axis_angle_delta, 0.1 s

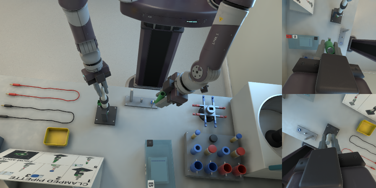R 396 -259 1011, 31 22 -93, 58 -81 0, 19. L 460 -34 1107, -1 -43 -90, -100 1 0, 29. Base. Camera 830 -137 1809, -48 4 -88, -6 99 8

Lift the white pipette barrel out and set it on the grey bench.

right position: 0.0 0.0 0.0; rotation: 0.80 -0.59 0.12 0.1; gripper: 0.0
left position: 0.0 0.0 0.0; gripper: 0.0
base: 0.0 0.0 0.0
